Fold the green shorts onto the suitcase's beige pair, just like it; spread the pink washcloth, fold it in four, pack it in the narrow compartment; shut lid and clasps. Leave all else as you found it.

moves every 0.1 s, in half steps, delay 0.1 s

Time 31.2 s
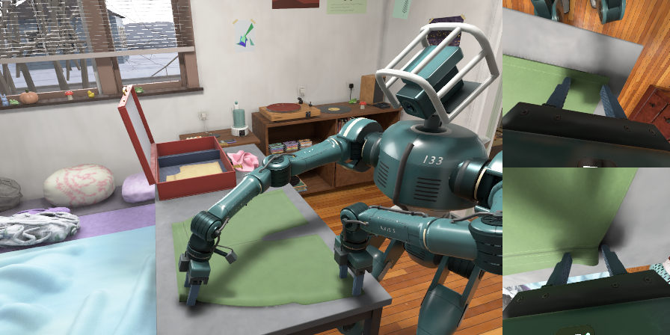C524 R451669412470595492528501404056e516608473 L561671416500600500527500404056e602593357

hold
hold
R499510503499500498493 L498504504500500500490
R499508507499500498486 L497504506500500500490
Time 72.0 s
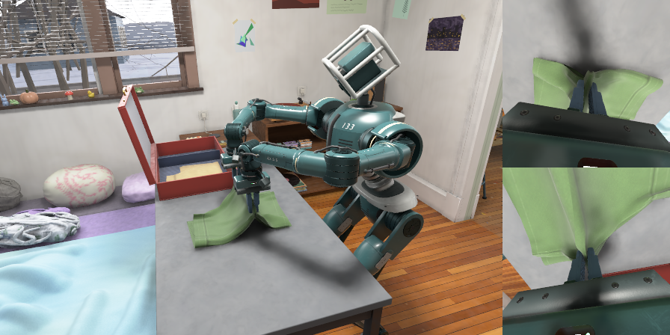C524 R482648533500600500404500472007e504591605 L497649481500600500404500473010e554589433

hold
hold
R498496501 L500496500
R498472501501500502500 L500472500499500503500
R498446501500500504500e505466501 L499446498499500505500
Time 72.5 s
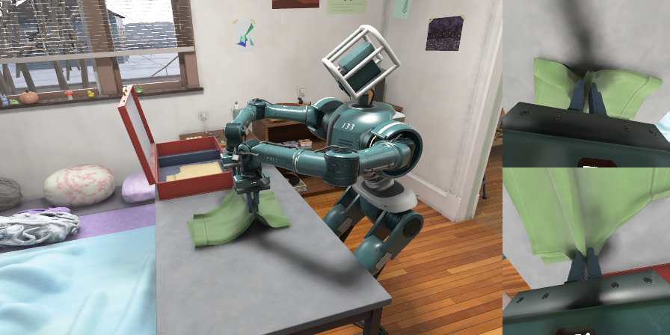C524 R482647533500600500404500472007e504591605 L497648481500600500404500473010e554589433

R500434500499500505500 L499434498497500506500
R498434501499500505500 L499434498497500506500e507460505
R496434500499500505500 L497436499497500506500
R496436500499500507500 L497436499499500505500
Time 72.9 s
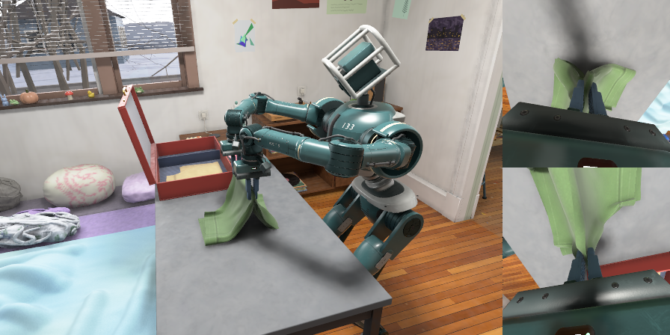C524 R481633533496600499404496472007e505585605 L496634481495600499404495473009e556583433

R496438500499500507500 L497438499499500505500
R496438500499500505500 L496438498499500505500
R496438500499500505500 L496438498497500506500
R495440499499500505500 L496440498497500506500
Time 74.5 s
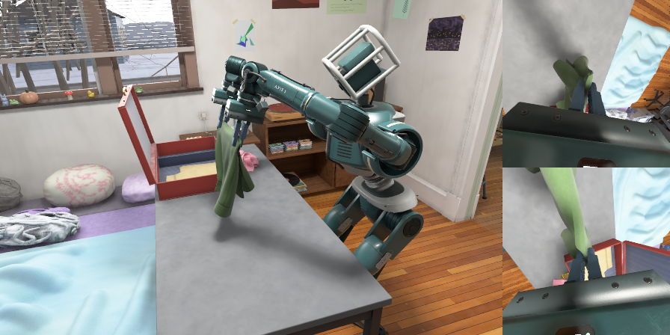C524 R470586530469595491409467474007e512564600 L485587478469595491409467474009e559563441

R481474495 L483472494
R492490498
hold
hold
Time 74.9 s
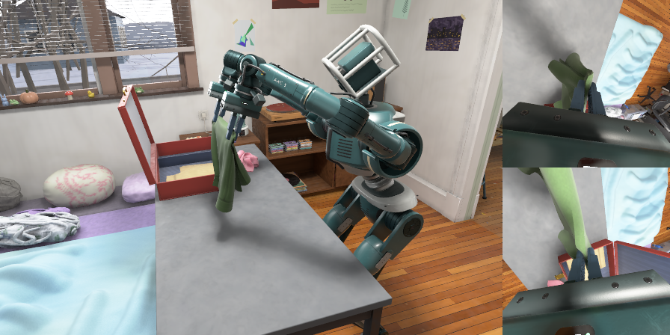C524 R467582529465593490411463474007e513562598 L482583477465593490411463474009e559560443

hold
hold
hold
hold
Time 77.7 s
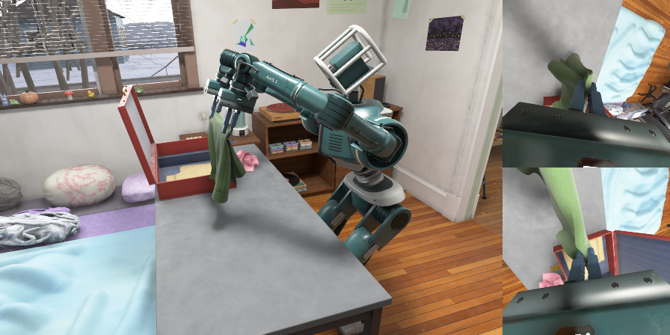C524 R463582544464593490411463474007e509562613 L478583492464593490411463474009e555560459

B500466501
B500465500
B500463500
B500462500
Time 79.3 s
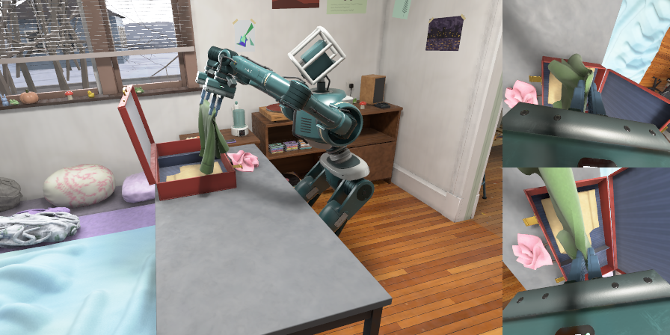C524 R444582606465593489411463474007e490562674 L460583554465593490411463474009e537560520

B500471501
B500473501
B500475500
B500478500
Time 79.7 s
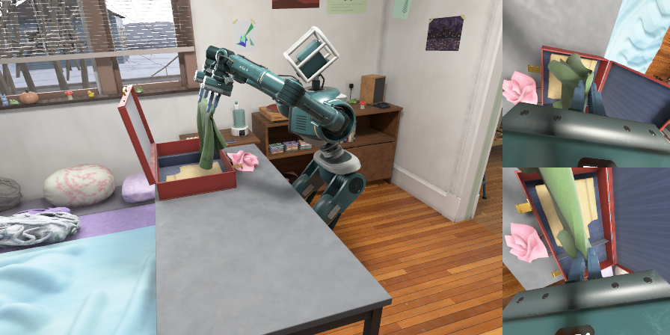C524 R441582618465593489411463473007e486562686 L456583566464593489411463474009e534560532

B500481500
B500485500
B500488500
B500491500
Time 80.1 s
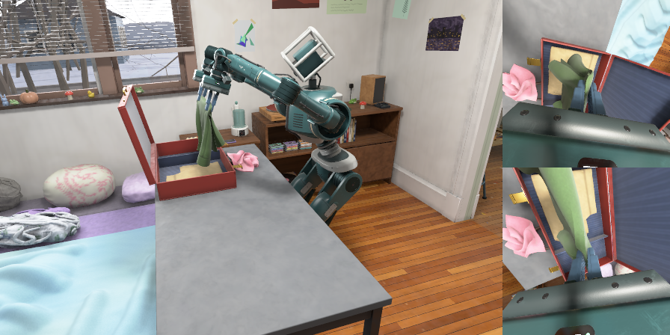C524 R438582625465593489411463473007e484562694 L454583573465593489411463474009e531560540

B500493500
hold
hold
hold
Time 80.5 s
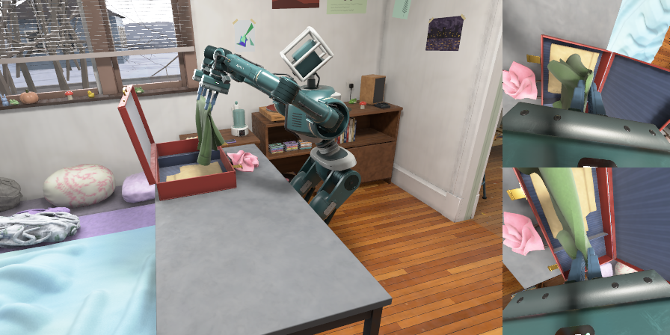C524 R438582628465593489411463473007e483562697 L453583576465593489411463474009e530560543

hold
hold
R500500500 L500500500
hold
hold
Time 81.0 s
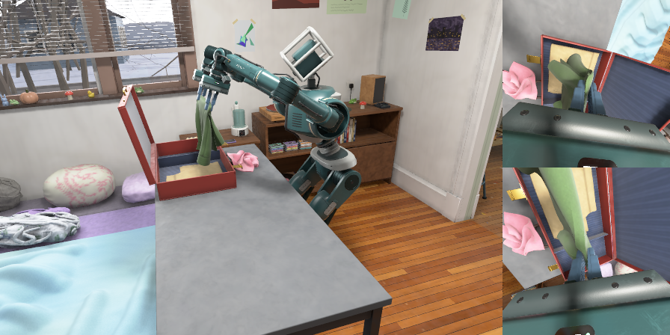C524 R438582627465593489411463473007e483562696 L453583575465593490411463474009e530560542

hold
R480514497499500505500 L479514496499500505500
R459528493496500514500 L458528491496500514500
R448536490496500516500 L447536488496500516500
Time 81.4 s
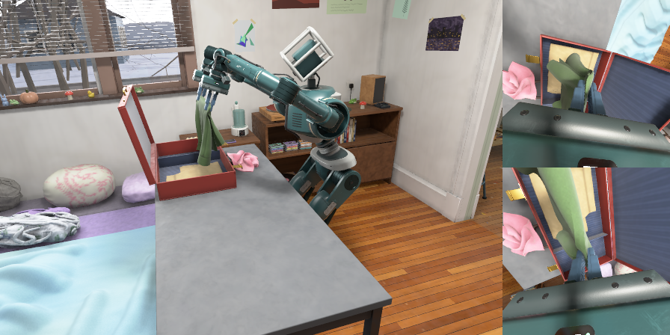C524 R436583627463592489412461474007e483563696 L452584575463592489412462474009e530561542

R450532489496500516500 L447532488496500516500
R451528487496502516500 L449528487496502516500
R449526487496502516500 L446526487496502516500
R446524487495500515500 L445524485496500516500e487514505
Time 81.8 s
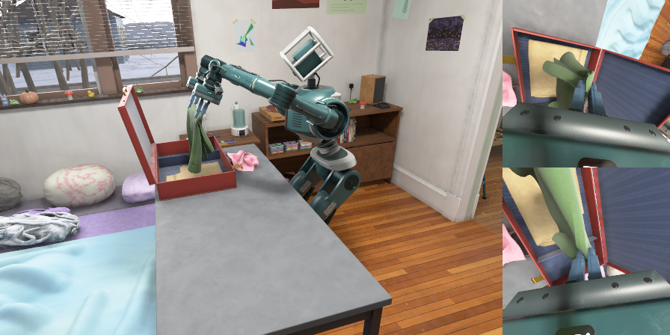C524 R426590624453587486416451476007e480567697 L441591573453587486416451476008e527566542

R446520487496500514500 L444520486496500516500e486514508
R444518486496500514500 L444516486496500514500e483514514
R440514484496500514500 L440514484497500511500e480514521
R438512484496500514500 L438512484498500513500
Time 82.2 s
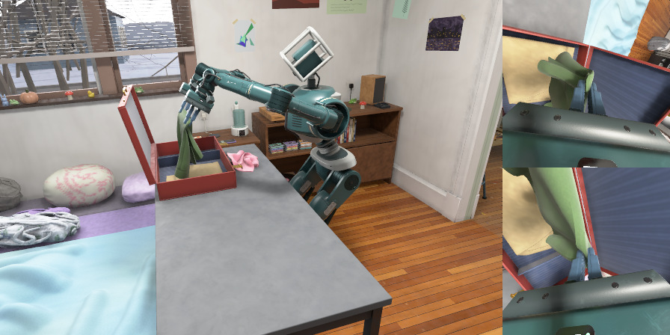C524 R414595621445582484421442478007e479571694 L429596569444582484422442477008e524569544

R438512484498500513500 L438512484496500514500
R445512485497500511500 L443512484495500512500
R453510486497500511500 L451508487497500511500
R460506490497500511500 L460508490499500510500
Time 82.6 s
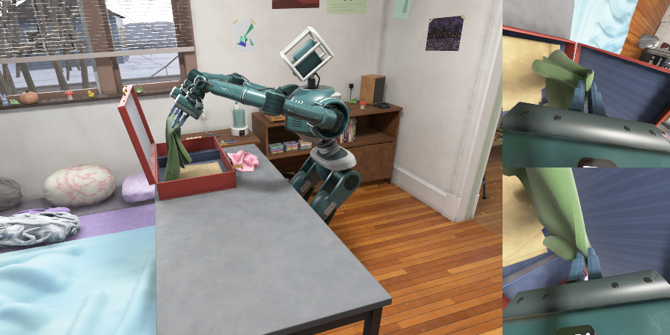C524 R401598618438577483426436479007e477575687 L416599566438577482426436479008e518573549

R469506490498500508500 L469506490498500508500
R474506494499500505500 L474508492499500505500
R478506494499500505500 L478506494499500505500
R484506496499500505500 L482504496499500505500
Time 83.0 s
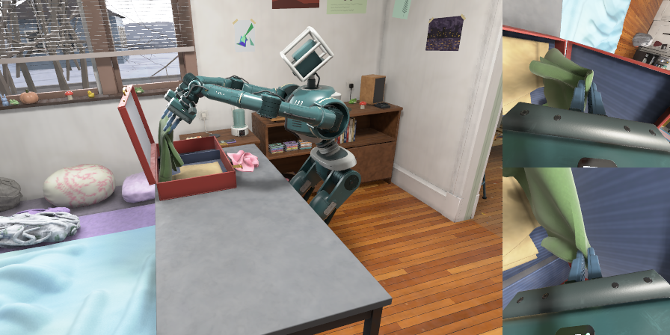C524 R394600616434573482430432480007e477577682 L409601564435573481430432480008e515576553

R489504497499500505500 L489504497499500505500
R495502499 L494502497
L499500498499500503500
L500498500
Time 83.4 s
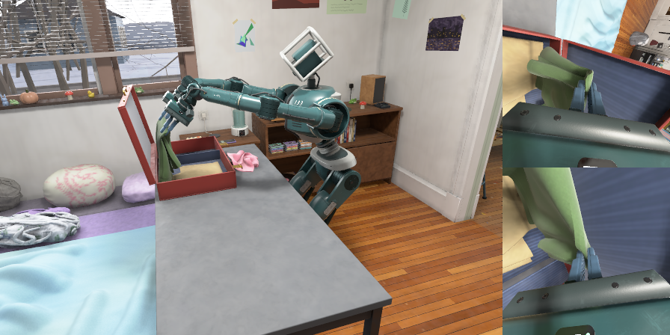C524 R391601615432571481432430481007e477578681 L406602563433571481431430480008e514578554

R500498500
hold
hold
hold
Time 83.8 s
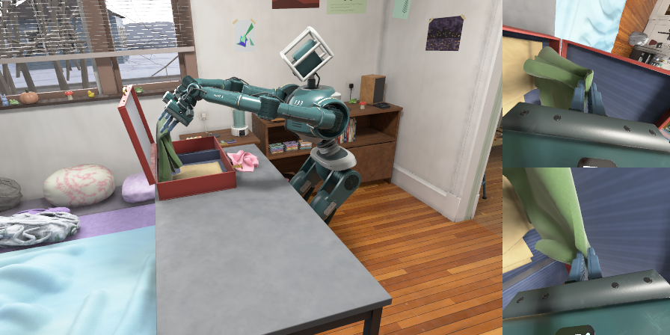C524 R391601615432571481432430481007e477578681 L406602563432571481432429481008e514578554

hold
hold
hold
hold
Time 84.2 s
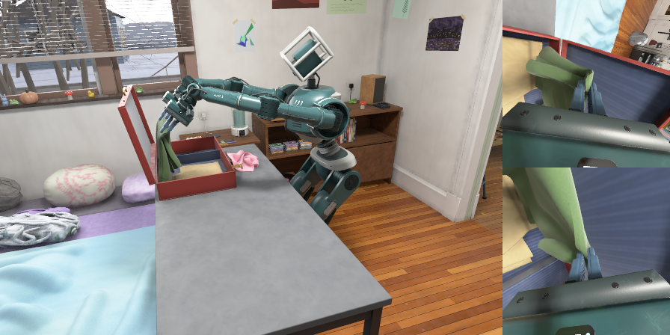C524 R391601615432571481432430481007e477578681 L406602563432571481432429481008e514578554

hold
hold
hold
hold
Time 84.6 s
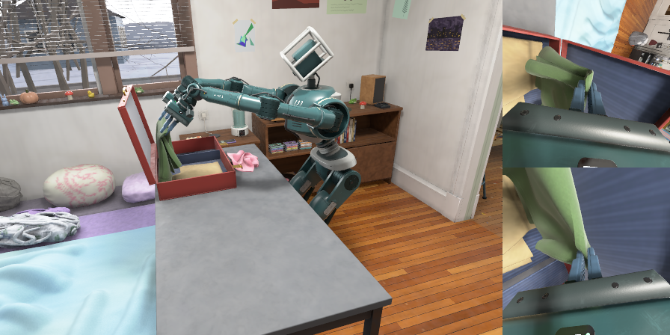C524 R391601615432571481432430481007e477578681 L406602563432571481432429481008e514578554

hold
hold
hold
hold
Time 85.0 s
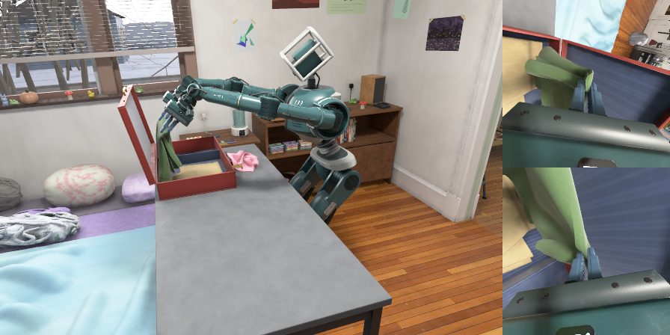C524 R391601615432571481432430481007e477578681 L406602563432571481432429481008e514578554

hold
hold
hold
hold
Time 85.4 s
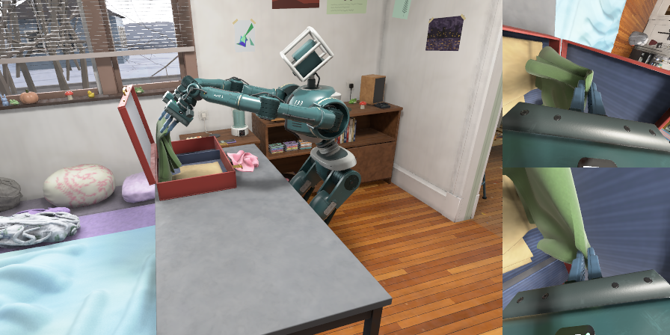C524 R391601615432571481432430481007e477578681 L406602563432571481432429481008e514578554

hold
hold
hold
hold
hold
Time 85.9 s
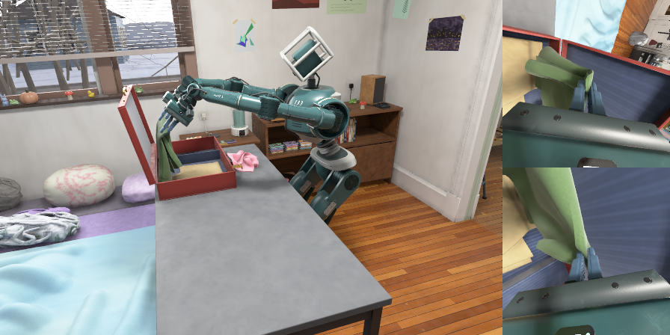C524 R391601615432571481432430481007e477578681 L406602563432571481432429481008e514578554

hold
hold
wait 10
R500508500 L502508499
R503518501 L502518499
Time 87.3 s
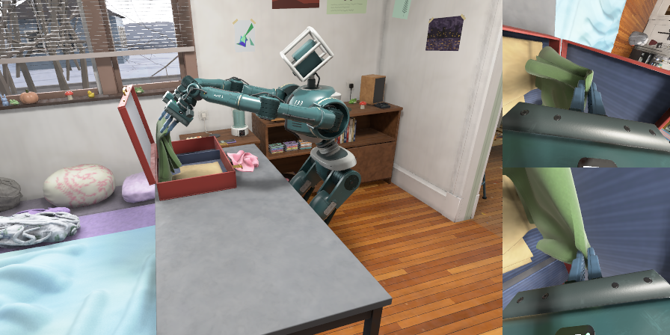C524 R391601615432571481432430481007e477578681 L406602563432571481432429481008e514578554

R503524501 L502524499
R504524500 L504522500
R508524502499500498500 L510522501501500497500
R514524504500500496500 L515524503501500495500
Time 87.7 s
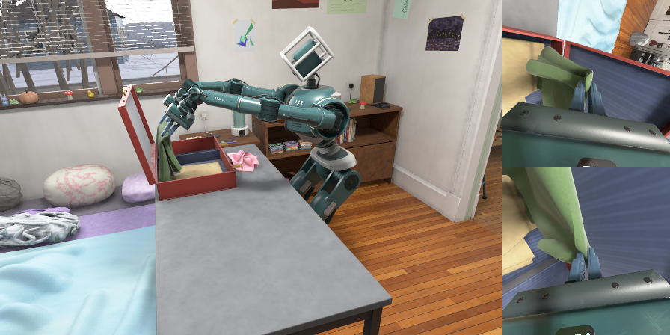C524 R392605615432571481432430480007e476580683 L407606563432571481432429481008e515579552

R523526508501500495500 L522526506501500495500e511496482
R530526508501500495500 L529526507501500495500e514496476
R531526510501500495500 L533526509501500495500
R531526510503500494500 L533528509501500495500
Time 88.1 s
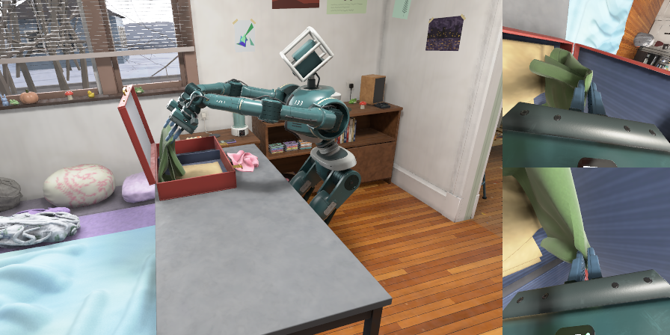C524 R396611616435573481429432480007e475581687 L411612564435574481429432480008e517579548

R530528508503500494500 L529528507501500495500
R528526509501500495500 L529526507501500495500
R528526509501500495500 L529524507501498495500
R528526509501500495500 L527526507501500495500
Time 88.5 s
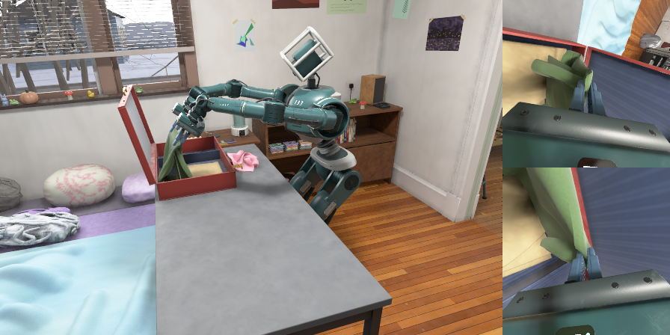C524 R403617618438577482426436479007e475582692 L418618566438577483426436479008e519581543

R528526509501500495500 L527526507501500495500
R528526509501500495500 L529526507501500495500
R528526509501500495500 L529524507501500495500
R527522507501500495500 L526524506501500495500
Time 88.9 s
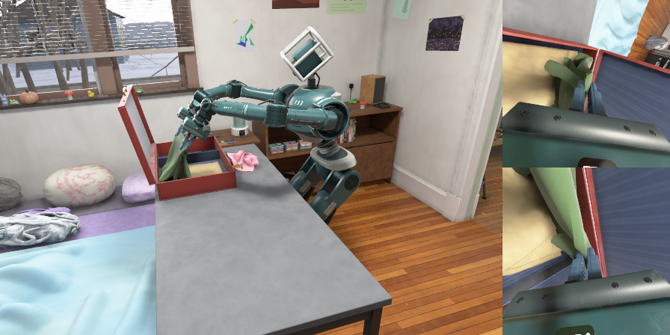C524 R409623620441579483424439478007e475584696 L424624568441579483424439478008e521582540

R516514504 L518516504e504494495
Le502494499
R501500502
hold
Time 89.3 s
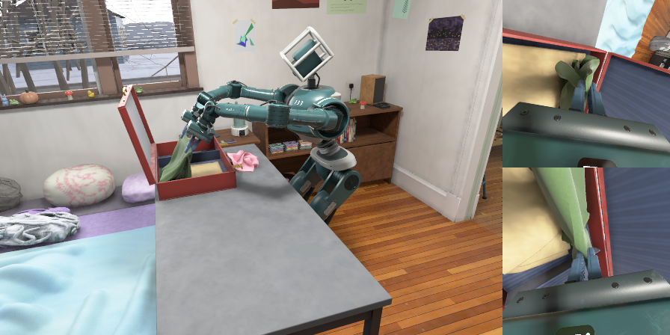C524 R412626621443581484423441478007e474585698 L427627569443581484423441478008e522582538

hold
hold
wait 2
R492476498 L492476498
R484456496501500502500 L485456495
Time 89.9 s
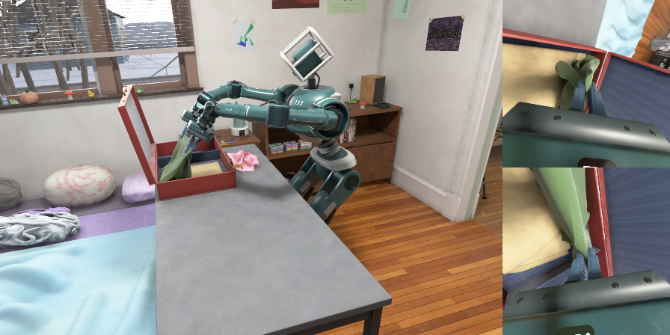C524 R412626621443581484422441478007e474585698 L427627569443581484422441478008e522582538

R480450493499500503500 L483448494499500503500
R478458494499500503500 L480458493
R475470493499500503500 L474470492498500504500
R473480493500500504500 L472480491
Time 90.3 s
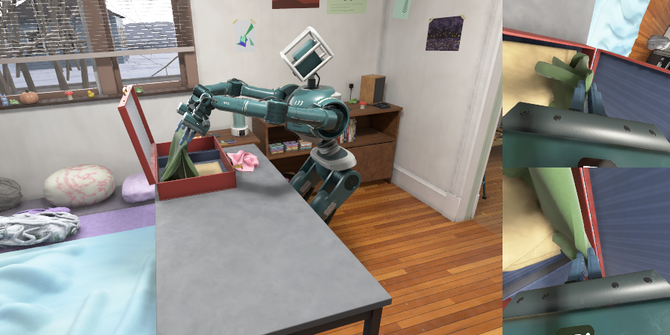C524 R408616619442580483423440478007e475582695 L423617567442580484423440478008e521579541

R467490491499500505500 L467490491499498505500
R462498490499500505500 L462498490
R456502488499500505500 L456504488499500505500
R455504486499500505500 L455506486499500505500
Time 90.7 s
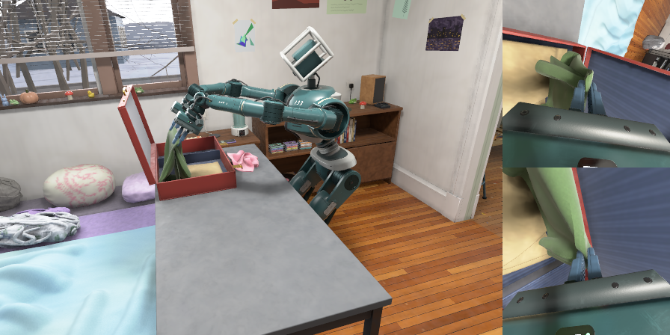C524 R402614618440578483425438478007e475582690 L417615566440578483425438478008e518580546

R464506489499500505500 L462506490499500505500
R474508494499500505500 L474506494499500505500
R487510498 L487508498
R500512500 L499512498
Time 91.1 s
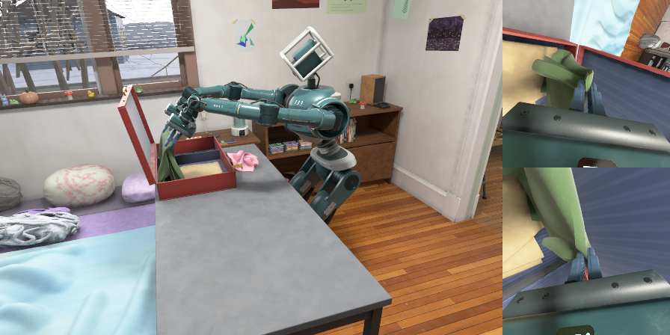C524 R393616615437576482427435479007e475584683 L408617563437576482427435479008e514583551

R505514501 L504514500e507496492
R508514502 L508514502e507496489
R511512503501500497500 L511512503502500499500
R514510504501500495500 L515512503501500495500
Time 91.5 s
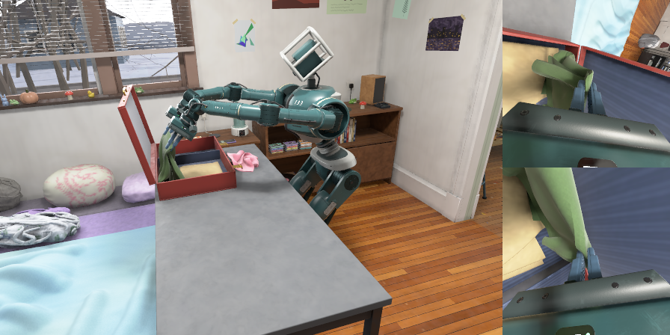C524 R395619616437576482427435479007e475585685 L409620564437576482427435479008e515583550

R517510506501500495500 L518510504501500495500
R523510508501500495500 L522508506501500495500
R528508509501500495500 L529508507501500495500
R531508510501500495500 L532508507501500493500
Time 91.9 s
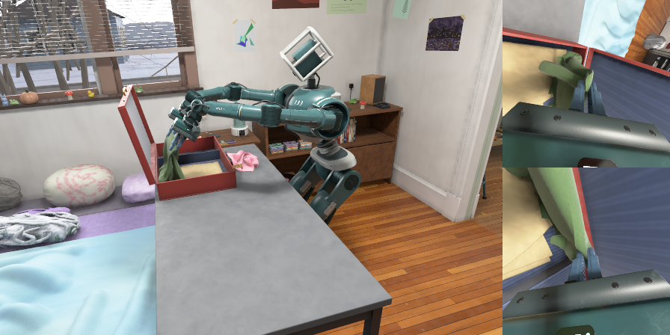C524 R399621617441579483425438478007e474586687 L414622565440578483425438478008e516583547

R535508510503500494500 L534506508501500493500
R539506512502502492500 L540506510503500494500
R544504512501500493500 L545506511503500494500
R542504513501500495500 L544504512501498493500
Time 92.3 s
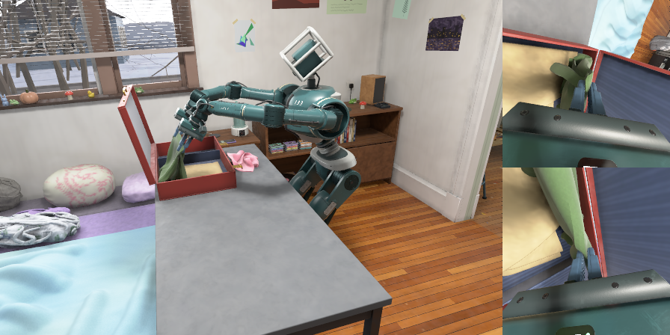C524 R407623619444582484422442478007e474585692 L421624567444581485422442478008e519583543

R527504510 L527502507
hold
R500500500
hold
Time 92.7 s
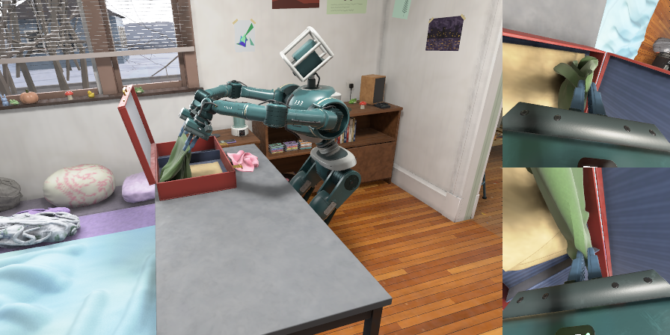C524 R411623620446583485421444477007e474584696 L426624568446583484420444477008e521582540

hold
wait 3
R519506505501500495500 L519506505502500496500e508492493
R536514511502500492500e503492517 L538514510502500492500
R543516515502500492500 L544516512502500492500
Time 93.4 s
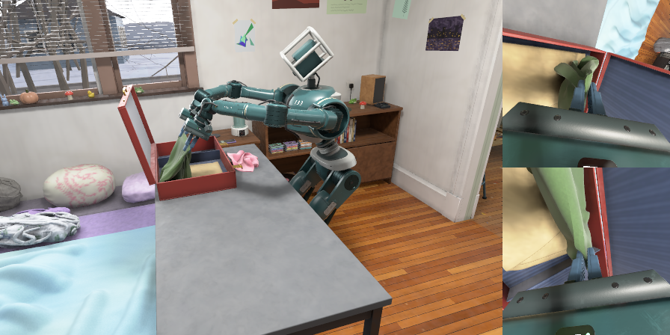C524 R412624621447583485420445477007e474584696 L427625569447584485420445477008e521581540

R543518515502500492500 L542520513502500492500
R542524513503500489500 L541524511503500489500
R539524512503500489500 L540524510503500489500
R536524511503500489500 L537524509501500490500
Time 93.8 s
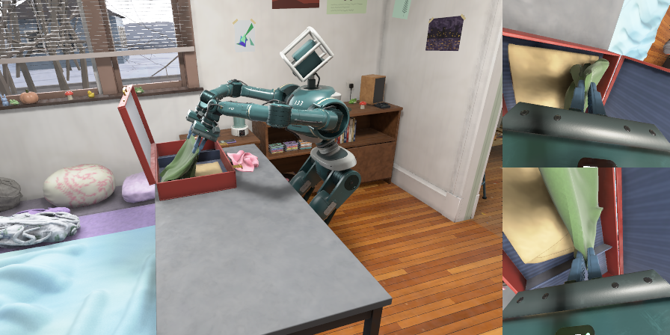C524 R420627623451586486417449476007e475584701 L435629571452586486417450476008e524581536

R534526511504500491500 L535526510501500490500
R534528511503500489500 L533528509503500489500
R533532509503500489500 L532530507503500489500
R531534510503500489500 L532534507503500489500
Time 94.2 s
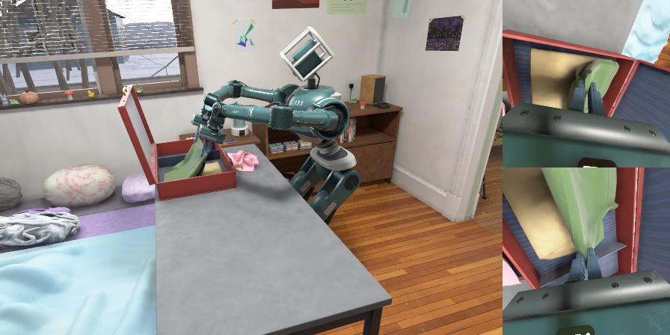C524 R428633625458590488414456475007e475585704 L443634574458590488414456475008e525583534

R531538510505500488500 L532538507505500488500
R528538509505500488500 L529540507505500488500e501510495
R527538507505500488500 L527538507502500487500
R523538508502502487500 L525536507502500487500
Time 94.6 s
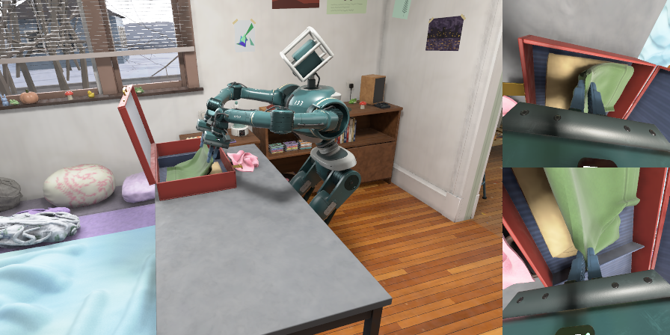C524 R435641627465593490410464474007e475588705 L450642575465593490410464474008e526586532

R520534507502500487500 L521534504503500489500
R519530505503500489500 L518532504504500491500
R517528506502500492500 L516530504502500492500
R515528505503500494500 L514526504502500492500
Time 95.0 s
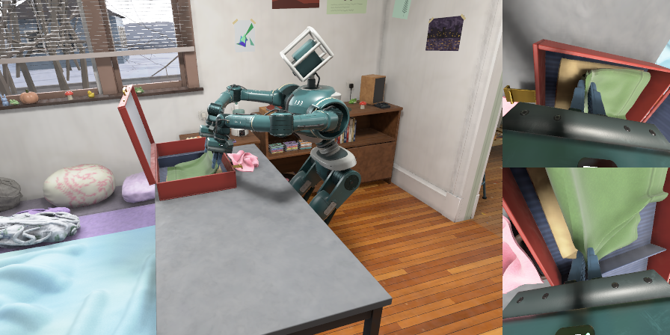C524 R439648629473596492408472473007e474591705 L454649577473596492408472474008e525589532

R512526505503500494500 L514524504502500492500
R511524503502500492500 L513524502501500493500
R511522503501500493500 L511524503501500493500
R509522504501500495500 L508522502502500492500
